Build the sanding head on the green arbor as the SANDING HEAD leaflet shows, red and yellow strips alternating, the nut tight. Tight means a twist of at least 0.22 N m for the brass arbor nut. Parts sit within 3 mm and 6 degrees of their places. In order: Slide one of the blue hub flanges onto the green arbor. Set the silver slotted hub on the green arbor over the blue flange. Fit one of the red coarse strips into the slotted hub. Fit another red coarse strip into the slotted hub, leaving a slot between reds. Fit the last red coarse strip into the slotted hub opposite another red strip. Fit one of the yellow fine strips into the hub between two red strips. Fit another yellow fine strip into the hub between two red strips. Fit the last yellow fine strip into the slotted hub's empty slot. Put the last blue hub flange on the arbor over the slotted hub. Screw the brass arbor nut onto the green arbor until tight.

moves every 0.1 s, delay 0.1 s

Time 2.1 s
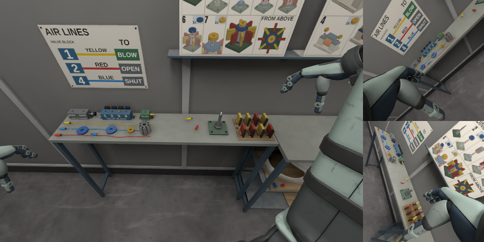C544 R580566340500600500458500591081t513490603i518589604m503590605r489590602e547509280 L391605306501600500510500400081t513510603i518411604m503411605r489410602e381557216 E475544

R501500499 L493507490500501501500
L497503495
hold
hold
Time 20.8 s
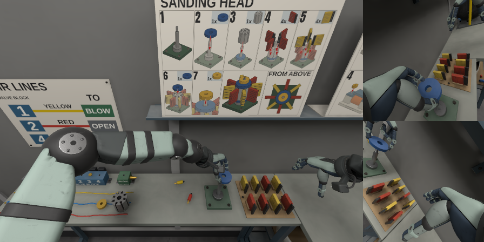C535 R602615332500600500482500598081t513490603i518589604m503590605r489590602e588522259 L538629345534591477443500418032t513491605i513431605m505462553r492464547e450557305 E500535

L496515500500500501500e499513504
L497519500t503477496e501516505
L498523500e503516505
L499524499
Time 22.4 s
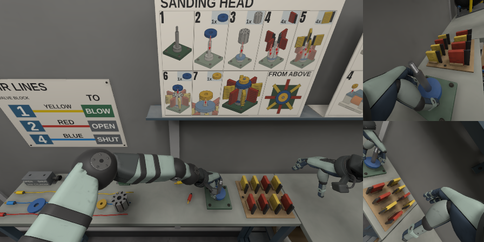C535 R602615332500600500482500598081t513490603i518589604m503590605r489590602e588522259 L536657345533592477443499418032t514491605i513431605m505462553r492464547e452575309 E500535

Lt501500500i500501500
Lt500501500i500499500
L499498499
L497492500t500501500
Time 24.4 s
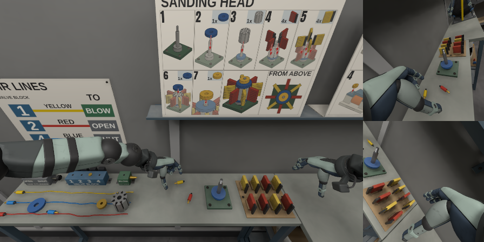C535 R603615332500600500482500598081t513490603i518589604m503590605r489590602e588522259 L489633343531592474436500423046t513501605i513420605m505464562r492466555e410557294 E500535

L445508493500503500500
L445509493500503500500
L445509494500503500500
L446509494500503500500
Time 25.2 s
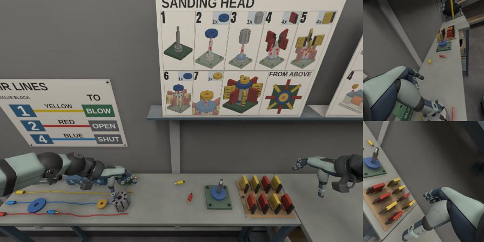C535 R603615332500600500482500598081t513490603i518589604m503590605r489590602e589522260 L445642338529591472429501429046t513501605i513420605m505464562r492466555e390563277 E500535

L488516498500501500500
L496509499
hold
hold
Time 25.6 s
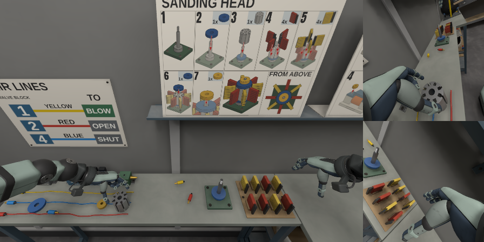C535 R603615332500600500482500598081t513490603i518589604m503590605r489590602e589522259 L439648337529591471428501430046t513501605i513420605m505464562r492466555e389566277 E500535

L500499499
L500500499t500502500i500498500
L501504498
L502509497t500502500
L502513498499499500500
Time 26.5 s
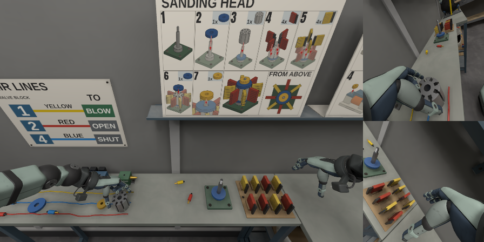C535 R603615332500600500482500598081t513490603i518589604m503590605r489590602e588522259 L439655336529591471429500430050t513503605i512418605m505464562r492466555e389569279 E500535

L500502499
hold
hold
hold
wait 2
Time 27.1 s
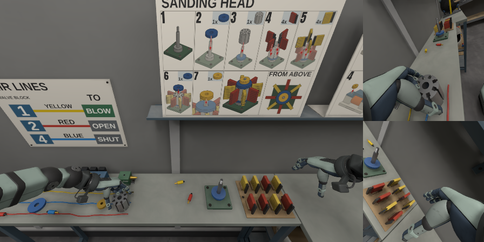C535 R603615332500600500482500598081t513490603i518589604m503590605r489590602e588522260 L440657336529591471429500430050t513503605i512418605m505464562r492466555e390570280 E500535

L501500499m500500501
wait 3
Lt500497500i500504500
Lt500493500i500507500
Lt500491500i500509500
Lt500490500i500510500
Li500501500
Lt500493500i500507500m500500499r500500499
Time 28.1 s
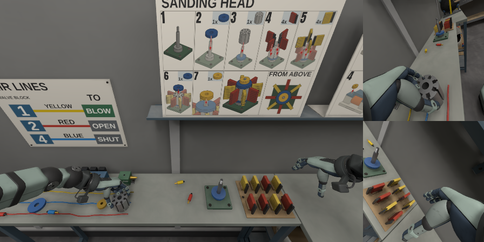C535 R603615332500600500482500598081t513490603i518589604m503590605r489590602e588522260 L440657336529591471429500430036t512494605i512428605m505464562r492466555e390570280 E500535

Lt501483499i502518498m500500498r500500498
L500498499t502472496i503529495m500500497r500500497
L500492499m500500497
L500483499t502470495i502530494m500500497r500500498
L502472499t502470494m500500497r500500498
L504464499t503469494i503529494r500500498
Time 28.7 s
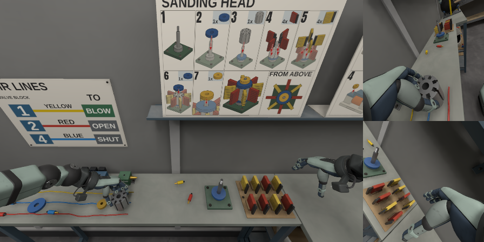C535 R603615332500600500482500598081t513490603i518589604m503590605r489590602e589522259 L440654336529591471429500430035t512494605i513430605m505464559r492466552e389569279 E500535

L511463500500499500500t503470494m500500497r500500498
L520466501
L533473502500498500500m500500498r500500498
L543479503e512491511
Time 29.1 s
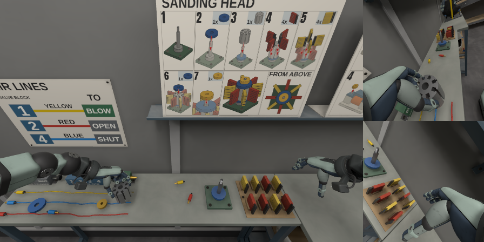C535 R603615332500600500482500598081t513490603i518589604m503590605r489590602e589522260 L446639337529591471430500429034t512493605i513429605m505463555r492466550e389562276 E500535

L550483503500498500500m500499498r500499498e517493517
L554486503500497500500e521494521
L556486503500497500500
L555486503500497499500
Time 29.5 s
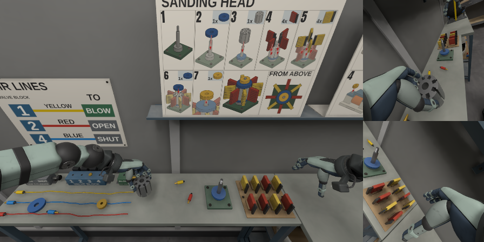C535 R603615332500600500482500598081t513490603i518589604m503590605r489590602e588522259 L464633339530591472432500427035t512493605i513429605m505463553r492465548e396558282 E500535

L555486504501497499500r500499499
L555487503500497499500
L554487503500497500500
L554486503500496500500
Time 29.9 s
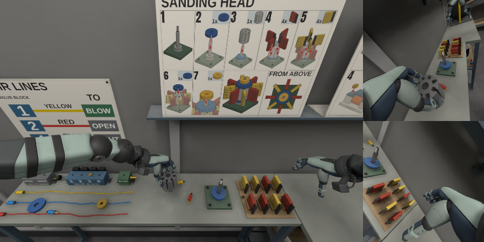C535 R603615332500600500482500598081t513490603i518589604m503590605r489590602e588522259 L488628341531591473435500424035t512493605i513429605m505462553r492465547e409554291 E500535

L554486503
L552488503501497499500
L551491503501497499500e540501514
L548494503500497500500e540504512
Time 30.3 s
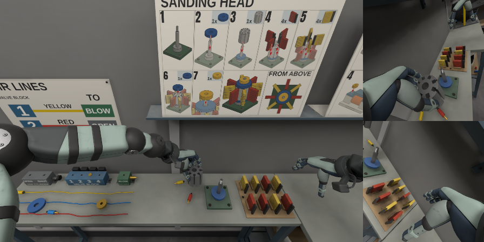C535 R602615332500600500482500598081t513490603i518589604m503590605r489590602e588522259 L513622343532591475439500421035t512493605i513429605m505462553r492464547e426550298 E500535

L543497503500497500500
L538500502
L531501501501498499500
L524501501
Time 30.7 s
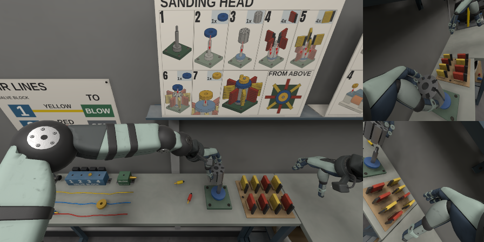C535 R602615332500600500482500598081t513490603i518589604m503590605r489590602e588522259 L531622345533591476442500419035t512493605i513429605m505462553r492464547e442552302 E500535

L513500500
hold
hold
hold
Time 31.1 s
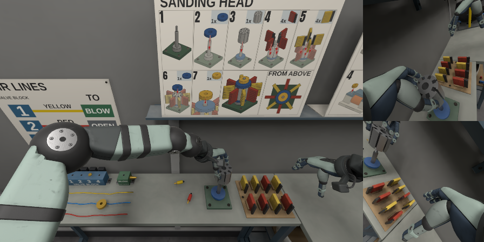C535 R602615332500600500482500598081t513490603i518589604m503590605r489590602e587522259 L537623345534591477443501418035t512493605i513429605m505462553r492464547e448553303 E500535

hold
hold
L498498499
Lt504470494r500499500
hold
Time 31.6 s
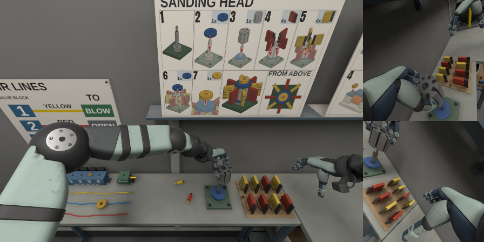C535 R602615332500600500482500598081t513490603i518589604m503590605r489590602e588522259 L536623345534591477443501418035t512493605i513429605m505462553r492464547e448553303 E500535

hold
L500504498502499503500
L501510498503498505500
L501517497502498504500
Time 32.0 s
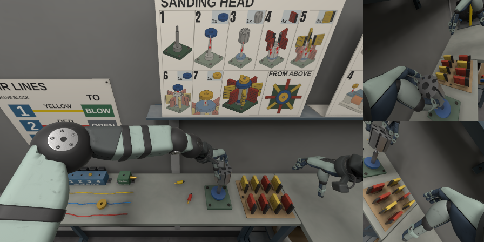C535 R602615332500600500482500598081t513490603i518589604m503590605r489590602e588522259 L537624345531593479443500418035t514493605i513429605m505462553r492463547e449553303 E500535

L499522499501499502500
L498525499
L498524500
L499524499
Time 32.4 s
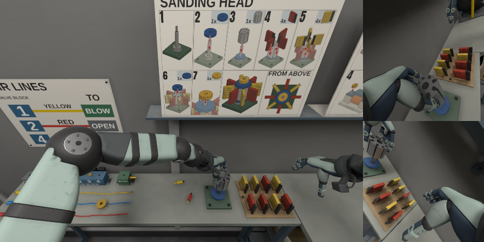C535 R602615332500600500482500598081t513490603i518589604m503590605r489590602e588522259 L537634345529594480444500417035t514493605i513429605m505462553r492463547e452556304 E500535

L500522498
L500519498
L499514499
L499509499
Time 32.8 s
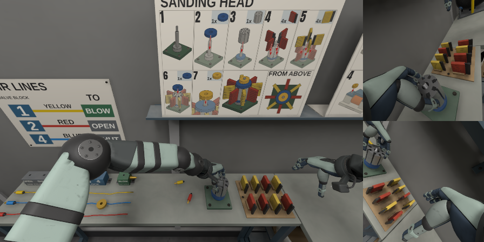C535 R602615332500600500482500598081t513490603i518589604m503590605r489590602e588522259 L537643345529594480444500417035t514493605i513429605m505462553r492463547e453562306 E500535

L499506499t501470494
L499503499
hold
hold
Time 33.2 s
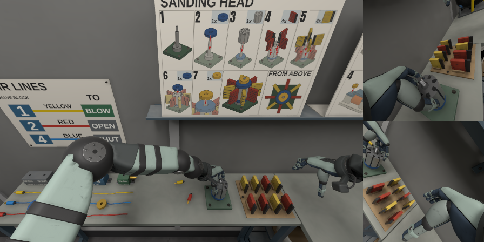C535 R602615332500600500482500598081t513490603i518589604m503590605r489590602e588522259 L537646345529594480444500417035t514493605i513429605m505462553r492463547e454564307 E500535

hold
Rr500499500
Ri501500500m501500500r500483501
Ri502500500r501456489
Rm502500500r502448464
Rr502465456
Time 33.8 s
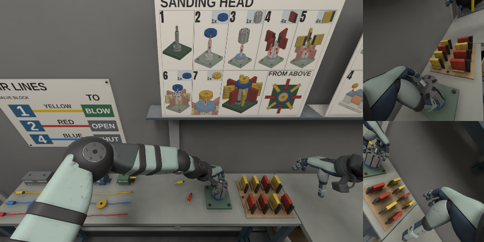C535 R602615332500600500482500598081t513490603i519589604m504590605r490568602e588522259 L537646345529594480444500417035t513493605i513429605m505462553r492463547e454564307 E500535

Rr501488467
hold
Rr500500495
R498499499500499500500t500502501i500496501m500498500 L499499499t501477497i501523496
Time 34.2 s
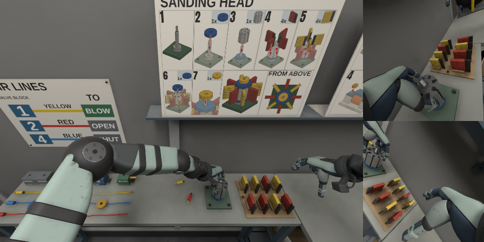C535 R602615332500600500482500598081t513489603i520589604m505590605r491533558e588522259 L537646345529594480444500417035t513493605i513429605m505462553r492463547e454564307 E500535

R494502499501495498500t500505501i500492501m500495500e496501509 Lt500492500i500508500
R489506500501489497500t500508501i500490501m500492500e492502516 Lt500501500i501500500
R485510501501484495500t500510501i500490500m500490500 Li501499500
R482512501502481494500t500510500i500490500m500489500 L498497499
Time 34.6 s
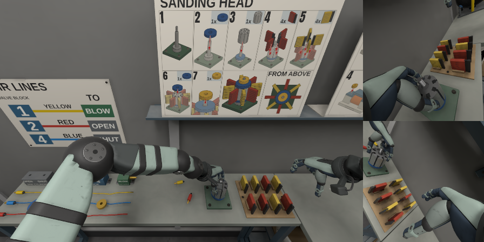C535 R600617332502600500475500597076t513494604i520581606m505585605r491533556e586522262 L537646345529594481444500417037t513495605i513428606m505462553r492463547e454565307 E500535

R481512500503479494500t500511500i500489500m500489500 L497491500t501500500i500499500
R480513500504478494500t500511500i500489500m500489500 L495483501t500502500i500497500
R479514500504477494500t500511500i500489500m500489500 L492474502t500507500i500493500m500501503r500501502
R479514501505477495500t500511500m500489500 L488469502t500508500i500491500m500501506r500502505e487484496
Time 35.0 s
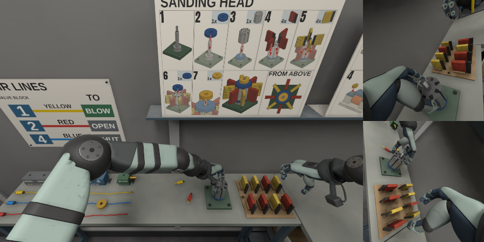C535 R593622333510599506447500585049t513508605i520567606m505571605r491533556e585524267 L536643346529594481444500417040t513496605i513426605m505462553r492463547e453562306 E500535

R480513501505478495500t500510500i500495500m500495500 L480470500500499500500m500501506r500502505
R480513501505478495500t500503500i500497500m500495500 L469474500500497500500t500502500i500498500m500500505r500502505
R479513500506478496500t500503500m500496500 L457483498500496499500m500500504r500501504
R480513500506478497500t500508498i500495499m500495499r500500499 L447493497500495499500t499499500
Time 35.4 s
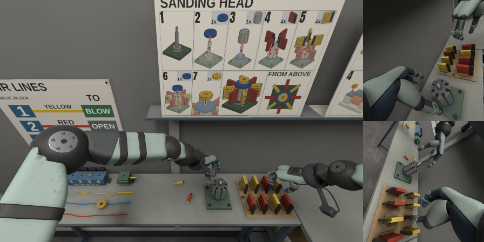C535 R585629334514598517422501563029t513519605i520559606m505561605r491533556e585528273 L528631347529594481446500416051t513504605i513417605m505464559r492466552e444554304 E500535

R481513500507477497500t500501500i500499500m500499500r500501500 L440499496500495500500r500500502
R481514501507477497500t499500500e506515513 L435502495499495500500
R481514501507478498500t500498500e506516513 L433504495499494500500
R482514501507479498500t500499500e504516514 L432505495500493500500
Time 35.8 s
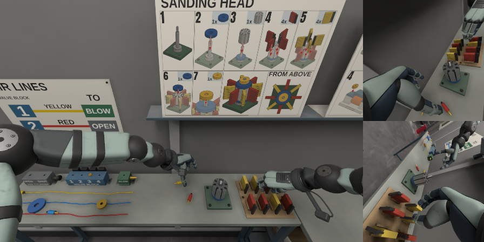C535 R577635335511595530406500533024t513521604i520557605m505558605r491534555e587533279 L504630345532593483453500412050t513503605i513418606m505464562r492467555e424551298 E500535

R484515500506481499500r500499500e502517516 L431505495500494500500
R487516500505484500500 L430505495499494499500
R491516499504489500500 L430504495499494499500e453514465
R495514499502493500500 L431504495500494500500e458516463
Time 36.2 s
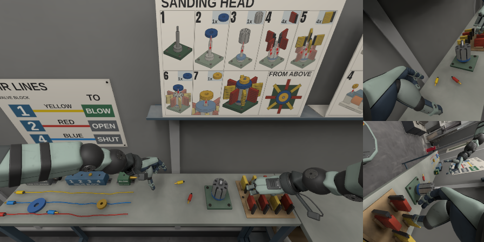C535 R571640336503592539400500508025t512521604i520557606m505558605r491534556e589539285 L479632343534593486460501408050t512503605i513418606m505464562r492467555e402553286 E500535

R498508499501497500500 L430505494500493500500e463517462
R499503499 L431504494500493500500e468517461
L431505494499493500500e473519463
L431505495499494500500
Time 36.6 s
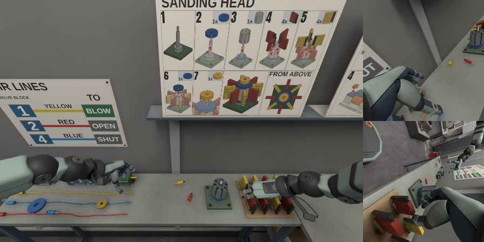C535 R569645337500591542400500499025t512520604i520557606m505558605r491533556e589543288 L446634341536593490471501404050t512503605i513418606m505464562r492467555e385561269 E500535

L431504495500494500500
L431504495500494500500
R501499499 L432504494500493499500
L432505494500493500500
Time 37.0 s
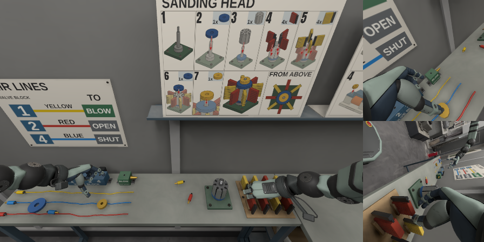C535 R569646337500591542400500499025t512520604i520557606m505558605r491533556e589543288 L421636339538592492478501402050t512503605i513418606m505464562r492467555e377570254 E500535

L432505494499494500500
L432504494499494500500
L433504494500493500500
L434505494500493500500
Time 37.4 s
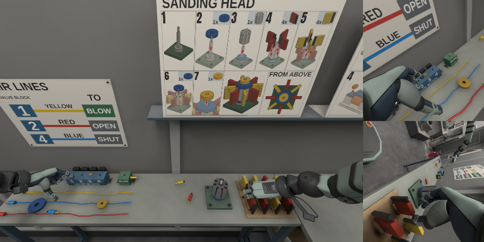C535 R569645337500591542400500499025t512520604i520557606m505558605r491533556e590543288 L388639337540592496489500401050t512503605i513418606m505464562r492467555e375574249 E500535

L438506495500494500500
L445510496500495500500
L458516497500496500500
L471522497500497500500
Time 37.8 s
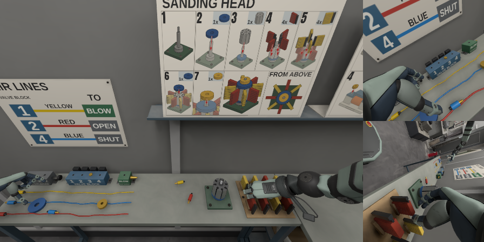C535 R569645337500591542400500499025t512520604i520557606m505558605r491533556e590543288 L361642336541591499498500400050t512503605i513418606m505464562r492467555e377574255 E500535

L485528497
L495531498
L500528499
L501523499
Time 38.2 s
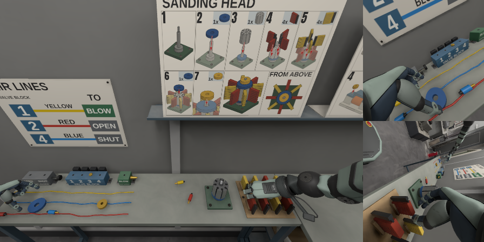C535 R569645337500591542400500499025t512520604i520557606m505558605r491533556e590543288 L353654335541591500500500400050t512503605i513418606m505464562r492467555e379583262 E500535

L502513499
hold
hold
hold
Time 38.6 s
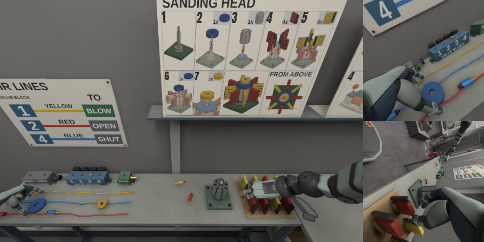C535 R569645337500591542400500499025t512520604i520557606m505558605r491533556e590543288 L353660335541591500500500400050t512503605i513418606m505464562r492467555e379588263 E500535

hold
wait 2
L503498499
hold
hold
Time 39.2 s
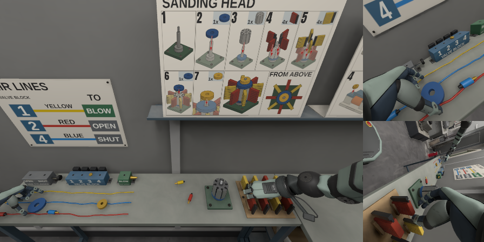C535 R569645337500591542400500499025t512520604i520557606m505558605r491533556e590543288 L353660335541591500500500400050t512503605i513418606m505464562r492467555e379588263 E500535

hold
R501506500
R501512500
R502515499
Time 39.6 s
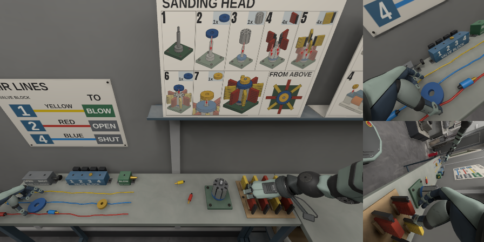C535 R569646337500591542400500499025t512520604i520557606m505558605r491533556e590544288 L354660335541591500500500400050t512503605i513418606m505464562r492467555e379587263 E500535

R502514499
R501509499
hold
hold
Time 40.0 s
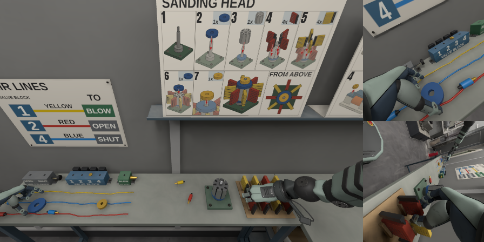C535 R569652337500591542400500499025t512520604i520557606m505558605r491533556e591548291 L353660335541591500500500400050t512503605i513418606m505464562r492467555e379587263 E500535

hold
Rt500503500i500496500m500496500
Rt500504500i500494500m500495500
Rt500504500i500494500m500495500
Rt500504500i500494500m500495500
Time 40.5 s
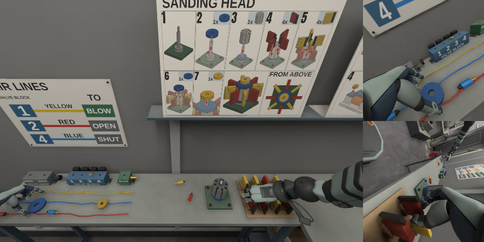C535 R569652337500591542400500499020t513523604i520554606m505555605r491533556e591548291 L354660335541591500500500400050t512503605i513418606m505464562r492467555e379587263 E500535

Rt500504500i500494500m500495500
Rt500504500i500494500m500495500
Rt500504500i500495500m500495500
R501498499t500499500i500499499m500494500
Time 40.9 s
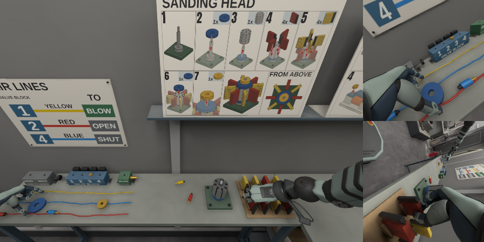C535 R569652337500591542400500499010t513526605i520548606m505549606r491533556e591548291 L354660335541591500500500400050t512503605i513418606m505464562r492467555e379587263 E500535

R501489499t500504499i499495498m500498499
R501477500t501511497i499493498m500497498r500501498
R499466500t502518494i498492497m499496496r500500497
R496459502t502518494i498491497m499494497
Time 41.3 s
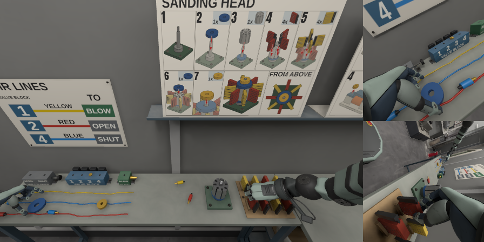C535 R569649337500591542400500499009t513525605i520546606m506547606r491533556e590545288 L353660335541591500500500400050t512503605i513418606m505464562r492467555e379587263 E500535

R491456506t502518494i498490496m499493496r500500498
R485457510t502517494r500500498
R477461517500499500500r500500498 L501499499
R471466522r500500498
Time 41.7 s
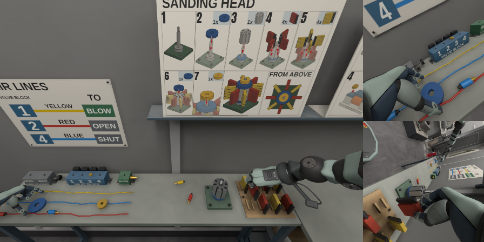C535 R565630340500591542400500500007t512527604i521546606m505548605r491534552e585533282 L354660335541591500500500400050t512503605i513418606m505464562r492467555e379587263 E500535

R466476526500499501500
R462485528500499501500r500501498
R463496528
R467504525500499500500
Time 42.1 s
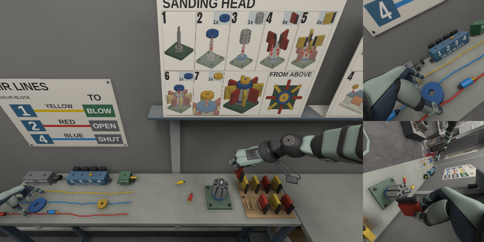C535 R551619350499591542400500498007t512527604i521546606m505548605r491534550e576530283 L354660335541591500500500400050t512503605i513418606m505464562r492467555e379587263 E500535

R476511518m500493497r500501498
R484515511
R493517505
R498516500
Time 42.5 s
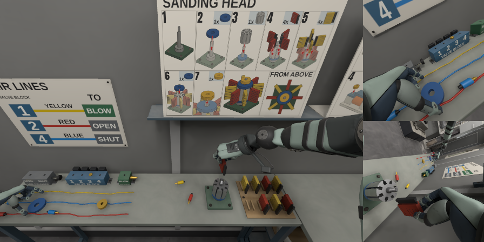C535 R539623359499591541400500497007t512527604i521546606m505548605r491535548e571535290 L354660335541591500500500400050t512503605i513418606m505464562r492467555e379587263 E500535

R501510499
hold
hold
hold
